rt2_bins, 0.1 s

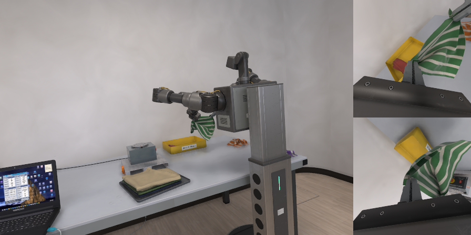R 556 -58 314, 77 34 -54, -64 54 -55, 3. L 556 122 314, 76 -34 -55, -64 -50 -58, 3. Base. Camera -990 899 545, 92 -37 -12, -38 -92 -11

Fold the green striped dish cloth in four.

0 123 129 119 132 135 121 245 123 129 119 129 133 132 255 128 128 128
